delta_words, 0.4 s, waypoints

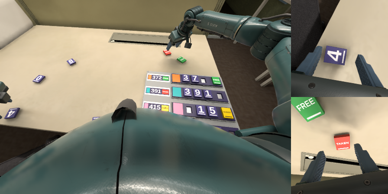R 170 379 612, -17 90 40, -89 4 -45, 58. L -607 396 195, -46 89 -5, -13 -1 99, 68. Base. Head -8 58. Camera 449, 0 85 53, 100 0 0

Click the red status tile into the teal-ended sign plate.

R left 18 down 20 away 22 tipaway 2 cw 4 tipleft 3 L left 1 down 1 B500500500
